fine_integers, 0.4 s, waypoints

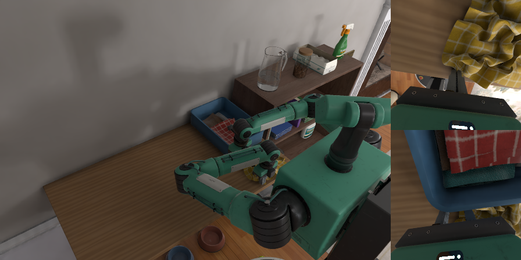R 517 -121 20, 0 -3 -100, 0 -100 3, 32. L 355 -123 13, 0 -6 -100, -1 -100 6, 2. Base. Camera -166 750 1158, 57 -49 -66, -63 -78 4
51656,-12053,1990,31119,78,24,3200,35542,-12319,1309,30831,-130,2,167,0,0,0

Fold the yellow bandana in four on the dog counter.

51717,-13199,1649,31098,-74,182,3200,35513,-12333,1031,30877,-142,-139,275,9,9,3
